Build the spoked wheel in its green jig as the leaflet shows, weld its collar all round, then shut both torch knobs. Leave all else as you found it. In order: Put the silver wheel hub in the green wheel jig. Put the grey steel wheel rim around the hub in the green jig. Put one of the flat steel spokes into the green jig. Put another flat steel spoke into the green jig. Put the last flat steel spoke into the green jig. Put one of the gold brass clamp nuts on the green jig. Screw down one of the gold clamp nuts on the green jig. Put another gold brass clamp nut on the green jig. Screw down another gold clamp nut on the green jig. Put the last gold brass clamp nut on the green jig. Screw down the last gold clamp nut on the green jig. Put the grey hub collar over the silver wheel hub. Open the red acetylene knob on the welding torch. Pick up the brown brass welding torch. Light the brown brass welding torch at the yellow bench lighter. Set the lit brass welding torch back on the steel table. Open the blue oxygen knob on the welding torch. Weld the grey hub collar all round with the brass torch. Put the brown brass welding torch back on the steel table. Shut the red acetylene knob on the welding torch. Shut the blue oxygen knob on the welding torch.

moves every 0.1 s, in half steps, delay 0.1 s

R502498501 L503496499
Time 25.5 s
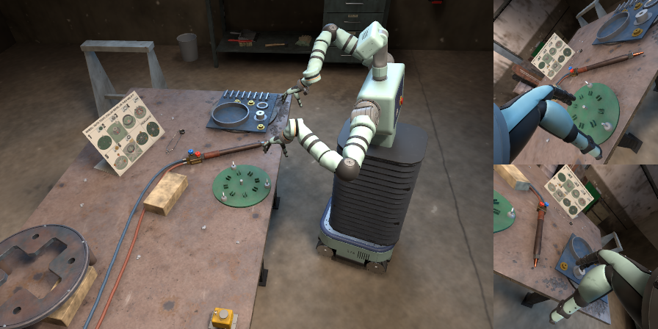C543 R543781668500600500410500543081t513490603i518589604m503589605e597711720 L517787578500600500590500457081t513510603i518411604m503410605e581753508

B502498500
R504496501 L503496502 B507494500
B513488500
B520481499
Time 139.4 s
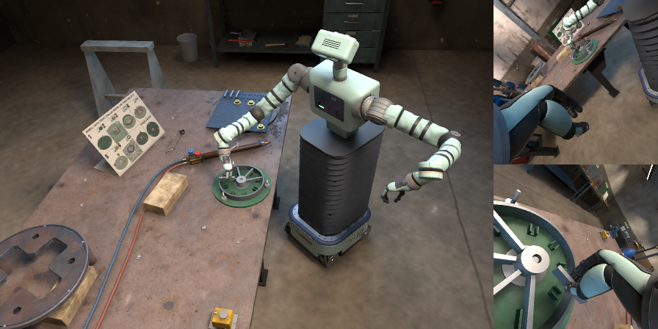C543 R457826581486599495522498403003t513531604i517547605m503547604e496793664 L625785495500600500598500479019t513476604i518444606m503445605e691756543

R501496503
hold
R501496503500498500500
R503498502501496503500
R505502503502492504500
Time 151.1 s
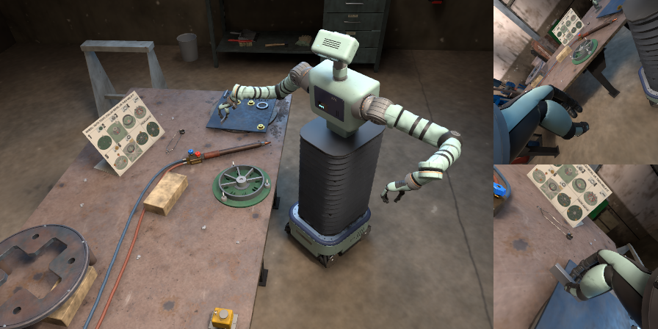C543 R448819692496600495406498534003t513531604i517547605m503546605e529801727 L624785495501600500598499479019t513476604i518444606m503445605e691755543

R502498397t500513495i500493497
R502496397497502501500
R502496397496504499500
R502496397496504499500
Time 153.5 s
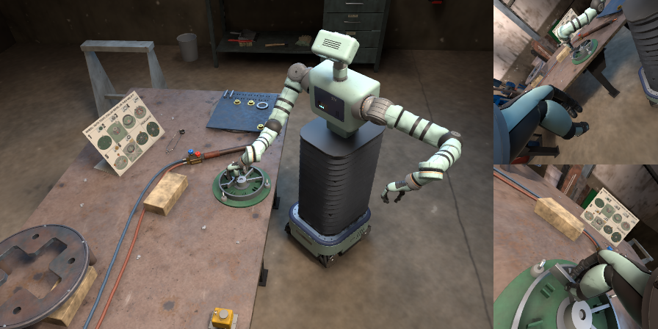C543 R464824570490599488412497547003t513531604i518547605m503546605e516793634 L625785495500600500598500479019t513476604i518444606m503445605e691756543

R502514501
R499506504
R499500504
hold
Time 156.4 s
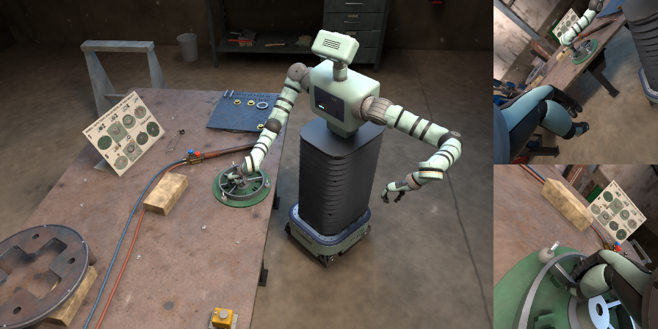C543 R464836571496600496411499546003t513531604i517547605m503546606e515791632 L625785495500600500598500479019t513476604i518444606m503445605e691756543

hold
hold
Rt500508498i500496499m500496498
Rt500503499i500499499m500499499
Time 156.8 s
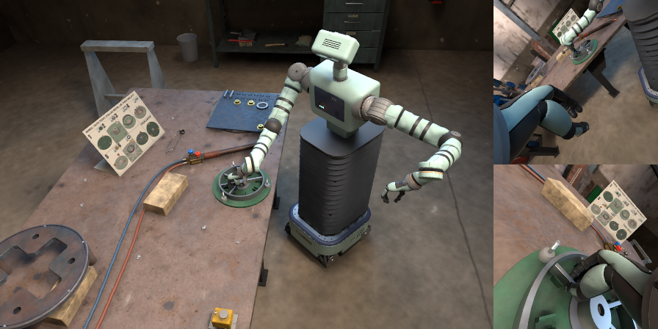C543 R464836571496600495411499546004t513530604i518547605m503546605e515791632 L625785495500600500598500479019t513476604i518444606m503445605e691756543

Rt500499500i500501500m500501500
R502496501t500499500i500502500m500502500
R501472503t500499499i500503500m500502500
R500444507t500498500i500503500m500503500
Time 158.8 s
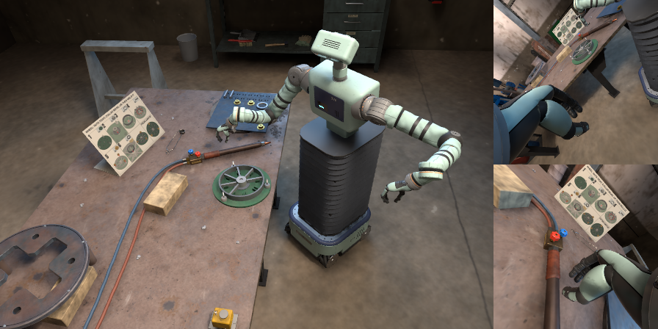C543 R448818654498600496407499538019t513523604i518555606m503556605e515811692 L625785495500600500598500479019t513476604i518444606m503445605e691756543

R495498608503496499500e516484593
R496498606500496500500e520478596
R495498608500496500500e526476590
R495498608e530474583
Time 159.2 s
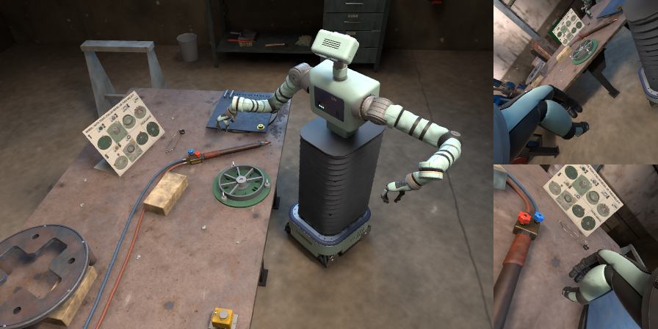C543 R447818675498600497406499535019t513523604i518555606m503556605e521807713 L625785495500600500598500479019t513476604i518444606m503445605e691756543

R495498608501498498500
R496498606501496498500
R496498606
R496498606502498501500
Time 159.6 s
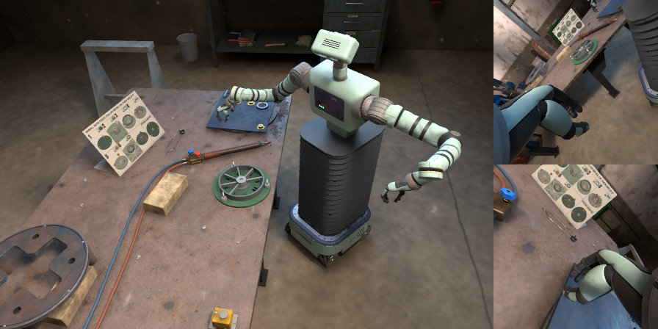C543 R446818698499600497405500532019t513523604i518555606m503556605e529800729 L625785495500600500598500479019t513476604i518444606m503445605e691756543

R496498606502496501500
R499498608
R503498606502498501500
R506498605503496499500
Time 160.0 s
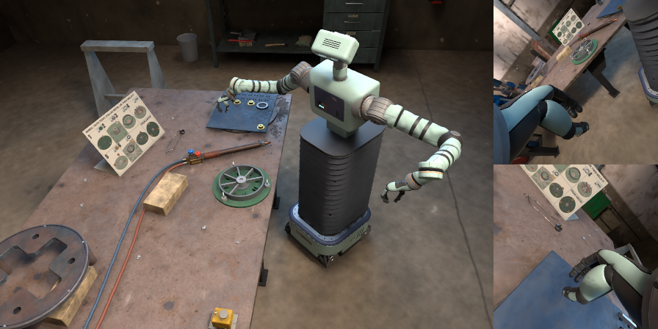C543 R446818722498600498405499530019t513523604i518555606m503556605e537794738 L625785495500600500598500479019t513476604i518444606m503445605e691756543

R507498607
R510498606500498500500
R513498606502498501500
R514498604502496501500
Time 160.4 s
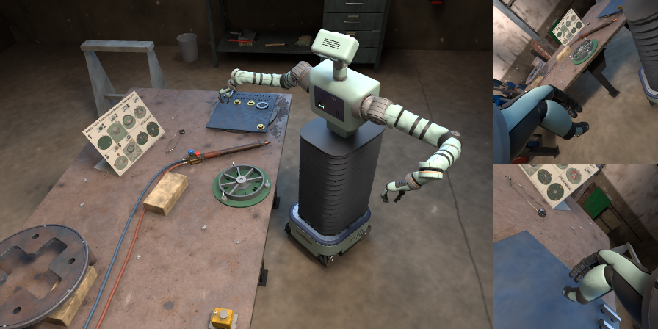C543 R448818746499600498404500527019t513523604i518555606m503556605e543789744 L625785495500600500598500479019t513476604i518444606m503445605e691756543

R516498605
R516498605503498499500
R513498601503498499500
R514498597503498499500
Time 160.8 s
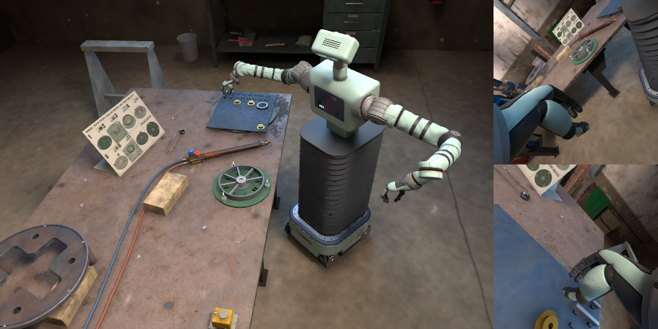C543 R451818769500600499403500525019t513523604i518555606m503556605e545784748 L625785495500600500598500479019t513476604i518444606m503445605e691756543

R511498583503498499500
R510500567502498501500
R507498553502498501500
R507500543
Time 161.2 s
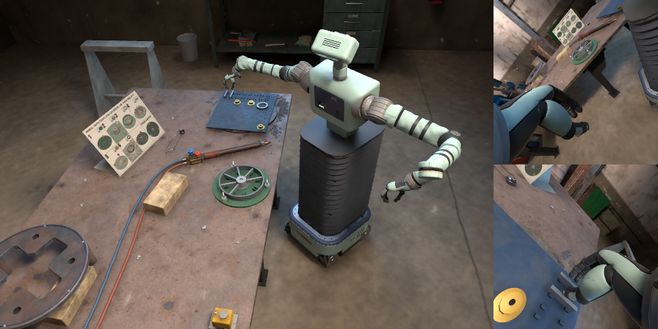C543 R454819785499600499403499523019t513523604i518555606m503556605e542780749 L625785496500600500598500479019t513476604i518444606m503445605e691756543

R505502532
R503504521501500498500
R502502511
hold
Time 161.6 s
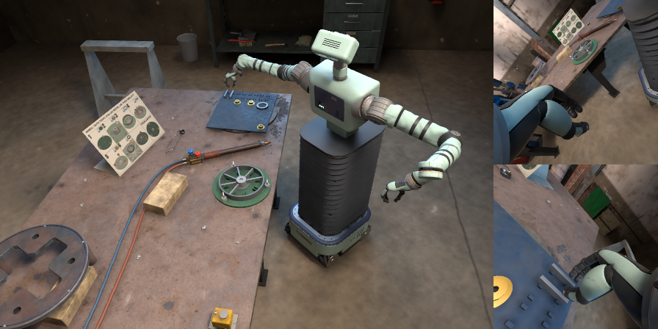C543 R455820790500600499403500523019t513523604i518555606m503556605e539779749 L625785496500600500598500479019t513476604i518444606m503445605e691756543

hold
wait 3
R499498497
hold
hold
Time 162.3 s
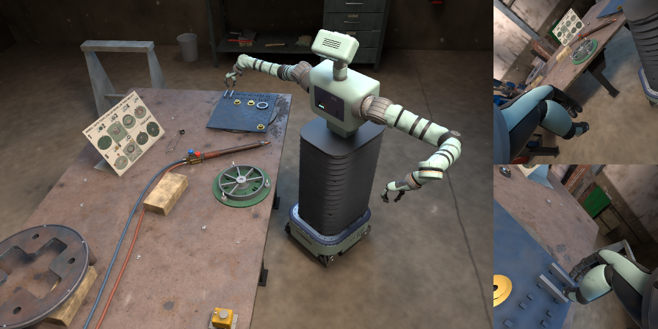C543 R454820790500600500403500523019t513523604i518555606m503556605e539779749 L625785496500600500598500479019t513476604i518444606m503445605e691756543

hold
R501520498
R501544498500498500500
R500548500
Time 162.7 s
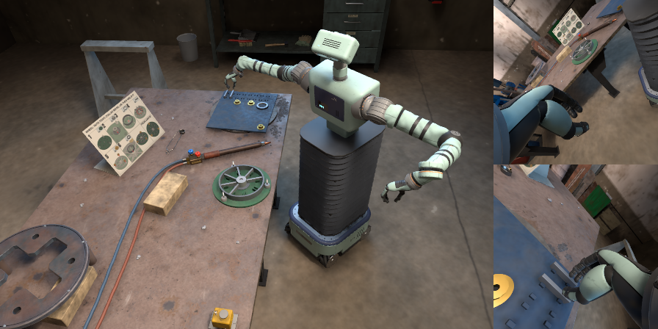C543 R455826790500600500402500522019t513523604i518555606m503556605e539781748 L625785495500600500598500479019t513476604i518444606m503445605e691756543

R500542500t500502501i500496500m501497500
R501534498t500504501i500494500m501494500
R503524499502500501500t500504500i500494500
R502512501t500506500i500494500m500494500
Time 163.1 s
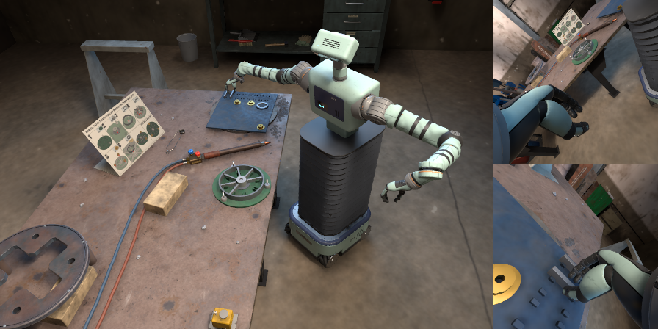C543 R455833790500600500402500522012t513526605i518550606m504551606e538784746 L624785496500600500598500479019t513476604i518444606m503445605e691756543

Rt500505499i500497499m500498499
Rt501514496i500491497m500496498
Rt501516494i499490495m500496497
Ri499490496m500496498
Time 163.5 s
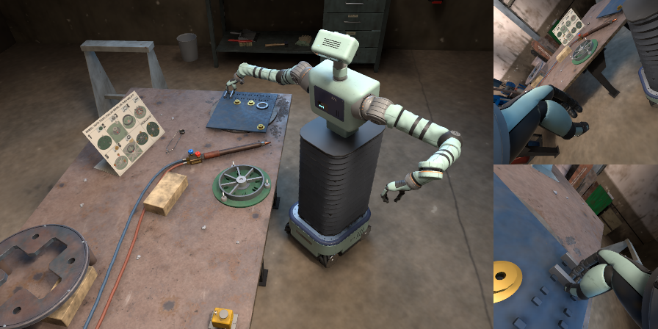C543 R455834790500600500402500522004t513531604i518547605m504548605e537785746 L625785496500600500598500479019t513476604i518444606m503445605e691756543

Rt502515494i499489495m500495498
hold
R501494498t502515493
R501482498t502515494
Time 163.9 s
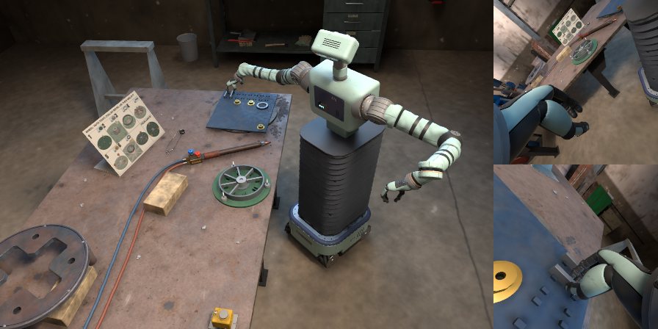C543 R455834790500600500402500522003t513532604i518547605m504548604e538785746 L625785496500600500598500479019t513476604i518444606m503445605e691756543

R500468500e502494504
R500458500e503492507
R503456499
R503462499
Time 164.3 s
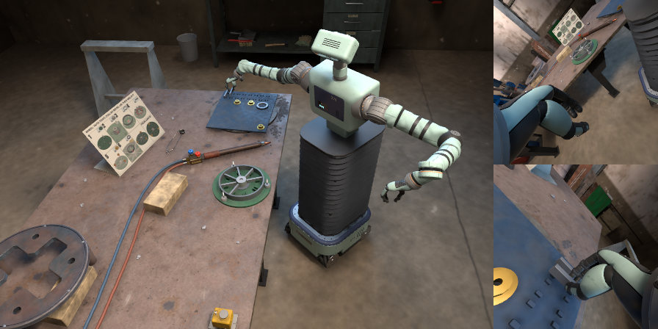C543 R455826790500600500402500522003t513532604i518547605m504548604e539783747 L625785496500600500598499479019t513476604i518444606m503445605e691756543

R500470500
R500482500
R500490500
hold
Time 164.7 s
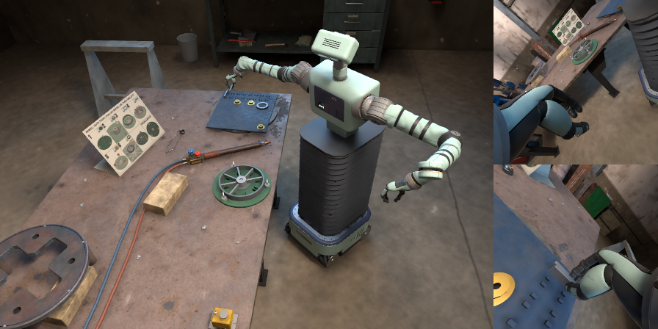C543 R455822790500600500402500522003t513532604i518547605m504548604e539781748 L625785496500600500598499479019t513476604i518444606m503445605e691756543

hold
R497486479500498500500
R493474454
R489478427498496499500
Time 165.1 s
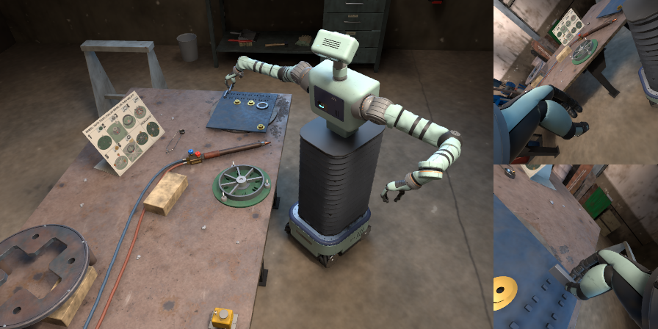C543 R454820785500600500402500521003t513532604i518547605m504548604e541782749 L624784496500600500598499479019t513476604i518444606m503445605e691756543

R486488406497494501500
R486494396497494501500
R484496395497494501500
R483498394497494501500e497520486
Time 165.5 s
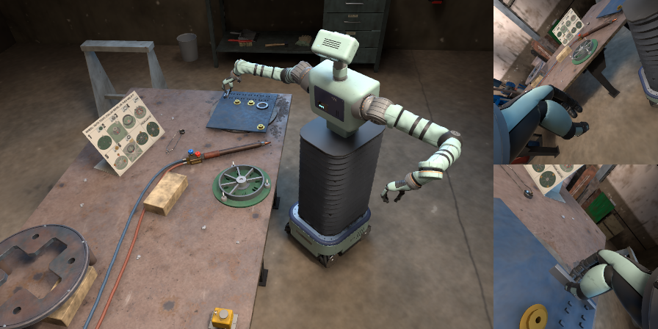C543 R450819760499600499401499516003t513532604i518547605m504548604e544785747 L625785495500600500598499479019t513476604i518444606m503445605e691756543

R484496392496494499500e488520485
R485496393496494499500
R484498395497494501500
R487498394497494501500
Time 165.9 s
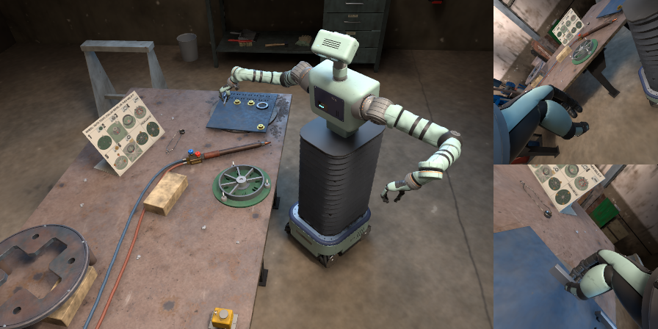C543 R446819739499600498401500513003t513532604i518547605m504548604e541789744 L625785495500600500598499479019t513476604i518444606m503445605e691756543

R491496392497492501500
R495496393497492501500
R499496395497494501500e474520475
R504496394496494499500e473522472
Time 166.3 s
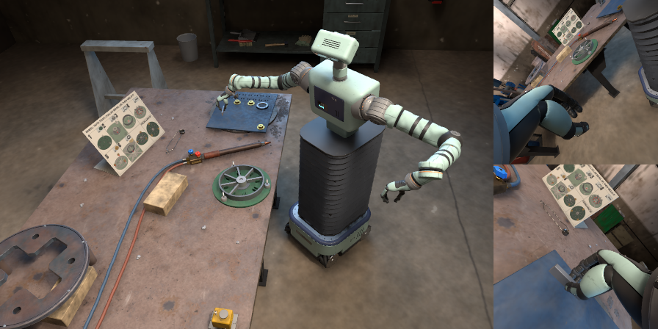C543 R445819715499600497400499508003t513532604i518547605m504548604e536793740 L625785495501600500598499479019t513476604i518444606m503445605e691755543

R509496395496494499500
R512496397497494501500
R512496397498494499500
R512496397498494499500
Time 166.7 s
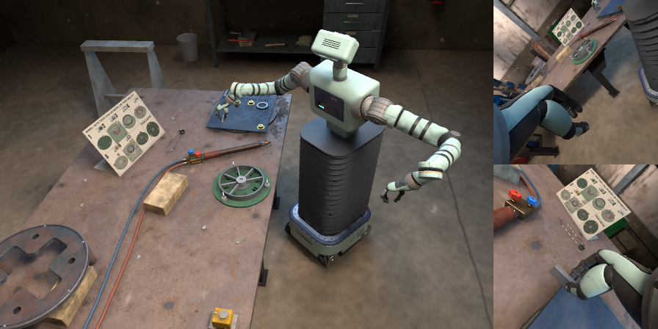C543 R447819691500600496400500504003t513532604i518547605m504548604e529796733 L625785495500600500598499479019t513476604i518444606m503445605e691756543

R512496394497494501500
R512496394497492501500e465526445
R512496397497492501500
R512496397497494501500
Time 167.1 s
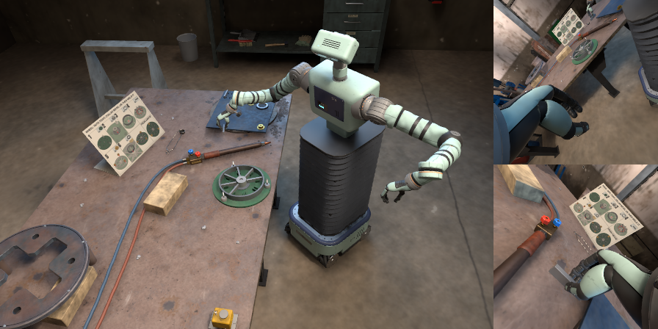C543 R449819667499600495400499499003t513532604i518547605m504548604e520801721 L624785495501600500598499479019t513476604i518444606m503445605e691755543

R512496397497494501500
R513496395497494501500
R515498396497494501500
R520498400497494501500t502514494i499490496m500495497
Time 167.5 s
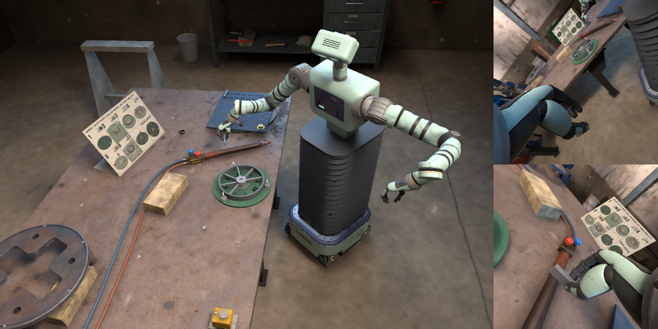C543 R451819643499600494400499495003t513532604i518547605m504548604e513806705 L624785495501600500598499479019t513476604i518444606m503445605e691755543

R524496398497494501500
R528496398497494501500
R531496400497494501500t502515494i500489496
R535496403497494501500t502517493i500488495m500495497e493502428
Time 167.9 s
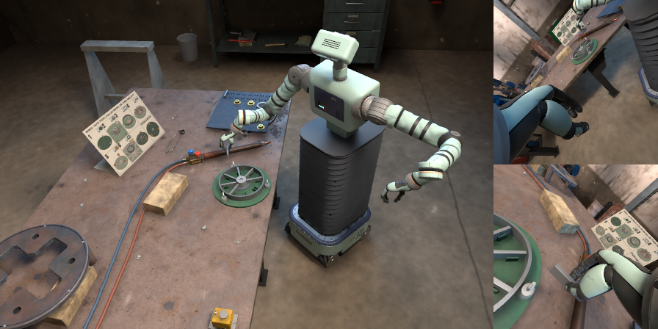C543 R457819620499600492400498490003t513532603i517547605m503547604e511808686 L625785495500600500598499479019t513476604i518444606m503445605e691755543

R536496404497494501500t502518493i500487495m501494498
R536496404497494501500
R538496402497492501500m501494497
R539496403497492501500t501517493i499488495e500488430
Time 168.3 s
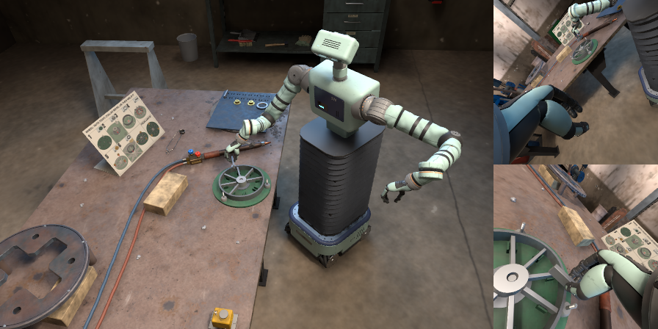C543 R465819597499600492401498485003t513532604i518546605m504548604e511807669 L625785495500600500598499479019t513476604i518444606m503445605e691756543

R538496405496494499500t501515494i499490496e500482432
R534498412496496499500t501514495m500495498e503480435
R530502424497494501500t501513495i498491496e502480443
R524506439e493478461
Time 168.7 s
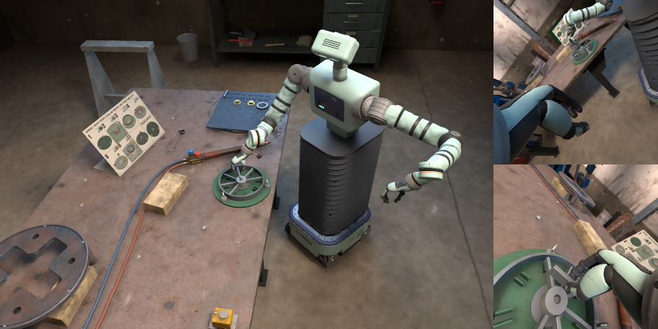C543 R473820575499600490402497481003t513531604i518546605m504548604e511803654 L625785495500600500598500479019t513476604i518444606m503445605e691756543

R517510454497496501500e485476475
R511514469i500492497e490484486
R507518483
R503518495
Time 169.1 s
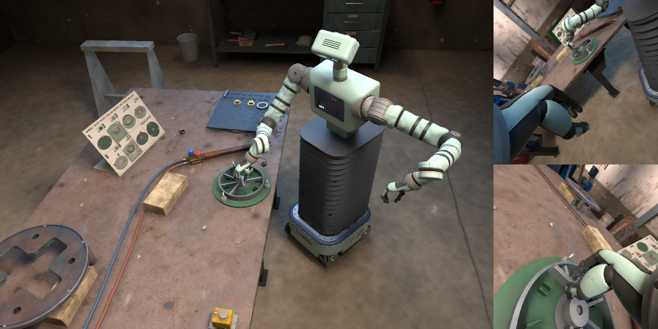C543 R475823569499599490402497480003t513531604i518547605m504548604e509800650 L625785495500600500598500479019t513476604i518444606m503445605e691756543

R502516501
R501508503
hold
hold
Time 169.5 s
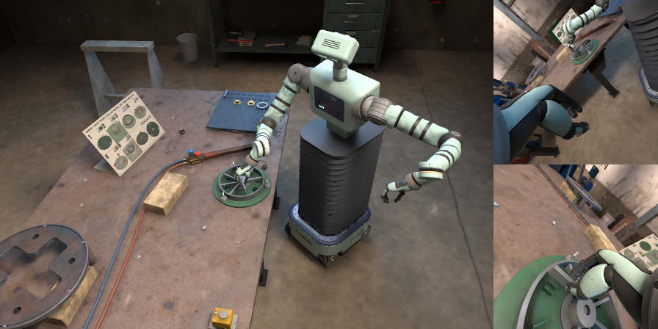C543 R476826568499599489402497480003t513531604i518547605m504548604e510800651 L625785495500600500598500479019t513476604i518444606m503445605e691756543

Rt502512495
hold
R499496504
Rt502514495i499491496
hold
